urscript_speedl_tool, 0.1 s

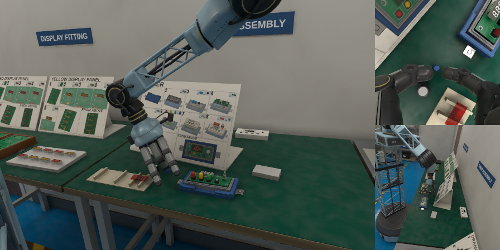R -90 408 751, 42 90 -7, 14 -14 -98, 12, tips 0 -19 158, 30 124 157, 0 17 160, -30 123 158. Base. Camera 1216, -2 34 94, 100 5 0

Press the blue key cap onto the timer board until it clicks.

speedl(in_tool([-0.019, -0.009, 0.044, 0.00, 0.00, 0.00]), a=5)
rq_move(234)
set_thumb([0.000, 0.000, 0.000])
set_index([0.000, 0.000, 0.000])
set_middle([0.000, 0.000, 0.000])
set_ring([0.000, 0.000, 0.000])
set_base([0.000, 0.000, 0.00])
